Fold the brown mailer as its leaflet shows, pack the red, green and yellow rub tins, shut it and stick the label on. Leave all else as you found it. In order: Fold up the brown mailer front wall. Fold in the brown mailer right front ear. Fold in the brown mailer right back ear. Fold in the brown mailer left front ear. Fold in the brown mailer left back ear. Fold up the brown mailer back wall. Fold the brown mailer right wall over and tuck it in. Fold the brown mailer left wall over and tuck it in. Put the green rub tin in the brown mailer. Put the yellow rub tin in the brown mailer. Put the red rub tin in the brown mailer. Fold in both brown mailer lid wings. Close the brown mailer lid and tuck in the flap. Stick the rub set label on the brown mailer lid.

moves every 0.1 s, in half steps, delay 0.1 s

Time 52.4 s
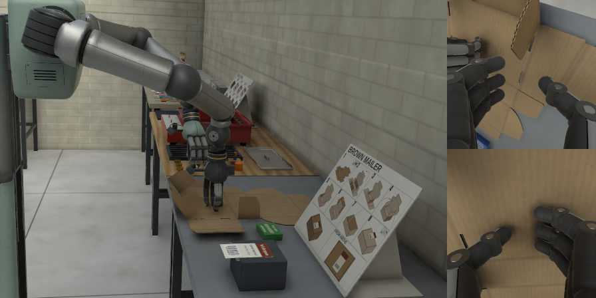C514 R500655663501600500482500598026t500479642i523523644m500523644r477523644e475550602 L483633709515589458468545584040t500530645i523472646m500472646r477472647e420534780

L522532597e493502505
L527542595
L528546586
L516532550
L507512517
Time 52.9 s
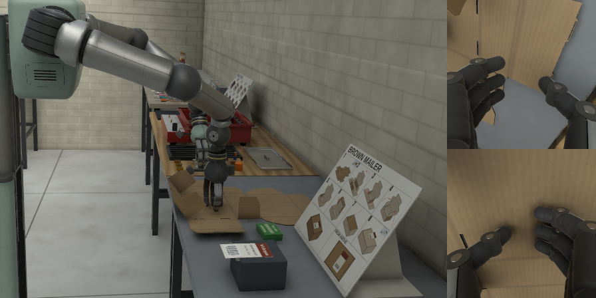C514 R500655663501600500482500598026t500479642i523523644m500523644r477523644e475550602 L490643738515589457472546584040t500530645i523472646m500472646r477472647e417537781

hold
hold
hold
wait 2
L503500497
hold
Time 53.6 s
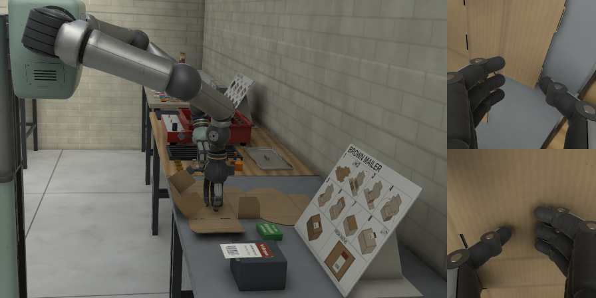C514 R500655663501600500482500598026t500479642i523523644m500523644r477523644e475550602 L490644738515589457472546584040t500530645i523472646m500472646r477472647e417537781

hold
hold
L499524498
L501544497
L503540490
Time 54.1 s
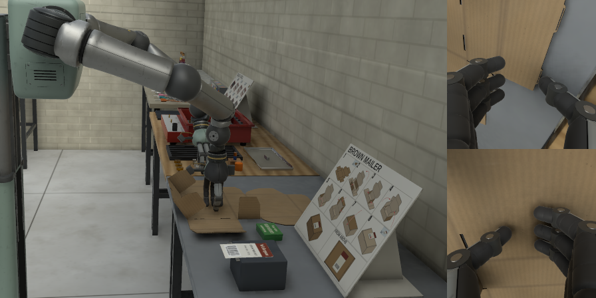C514 R500655663501600500482500598026t500479642i523523644m500523644r477523644e475550602 L490648738515589457472546584040t500530645i523472646m500472646r477472647e418538781

L504524483
L504512479
R493536488 L502506478t500501500
R492536490 L502506478
R491536495 L502506478
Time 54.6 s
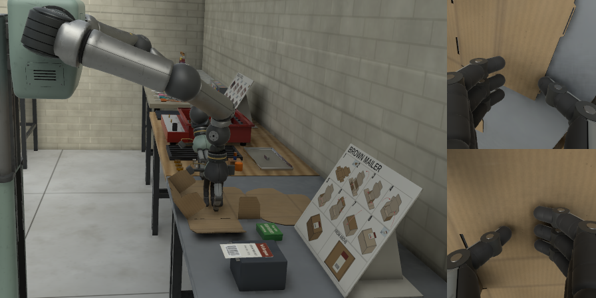C514 R500655663501600500482501598026t500479642i523522644m500522644r477522644e475550602 L491651735516589458471545585040t500531645i523472646m500472646r477472647e420541778

R492536497 L502506478
R490536497 L502506478
R490536497 L502504478
R490536497 L501502480t500494500
L501500480t500492500
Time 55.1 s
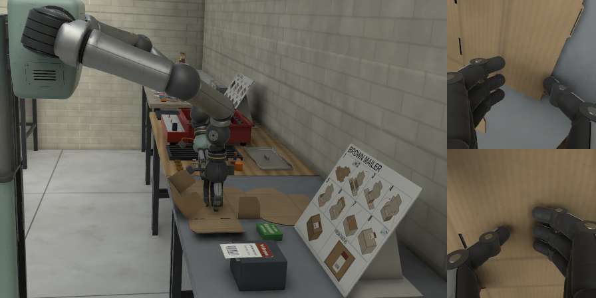C514 R500655663501600498482502598026t500477642i523521644m500521644r477521644e474550604 L492650734515590459471544585046t500536645i523472646m500472646r477472647e421541778

L500498485494502500500t500490500
L498490490483502496500t500488499
L496482495475500493500t500486498
L497474497473500492500t500483498
R491536493 L499466492475500493500t500483497
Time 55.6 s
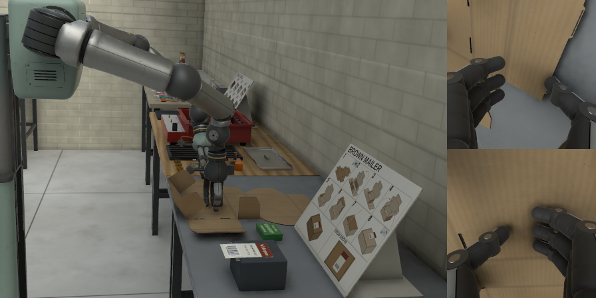C514 R500655663501600498482502598026t500476643i523520644m500520644r477520644e474550604 L491648734518585450473553581047t500537646i523472646m500472646r477472647e418541780

R492536490 L501464482478502494500t500482497e480494510
L503464475481502495500t500483496e488494507
R492536490 L505464465483502496500t500483496e487496505
R493536488 L508466456485500495500t500484497e493500505
R494536485 L510474449488500496500
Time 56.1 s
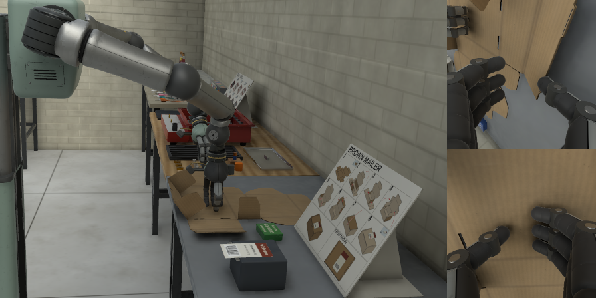C514 R500655663501600498482502598026t500477643i523520644m500520644r477520644e474550604 L491637733522576439476565572037t500527644i523472646m500472646r477472647e412539784

R493536483 L511480452
R493536483 L506484483508502503500t500500501
R493536483 L506484509523500510500t500508502
L538492513533496513500t500511502
L572504501536490514500t500511502
